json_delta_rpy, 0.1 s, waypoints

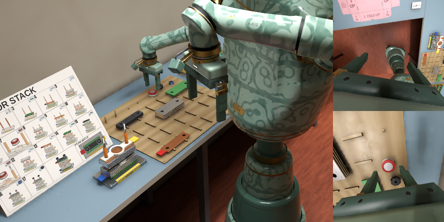R 145 -679 50, 0 0 -100, 36 -93 0, 59. L 427 254 527, 0 0 -100, 0 -100 0, 110. Base. Camera 880 987 1068, -36 -76 -54, -88 47 -8

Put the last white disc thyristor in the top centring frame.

{"right": {"position": {"x": 1.1, "y": -0.4, "z": -9.4}, "rotation": {"roll": 0.1, "pitch": -0.8, "yaw": -0.6}}, "left": {"position": {"x": 0.0, "y": 0.2, "z": -0.8}, "rotation": {"roll": 0.1, "pitch": -0.2, "yaw": 0.0}}, "base": {"forward": 0.2, "left": 0.1, "turn_left": 0.0}}
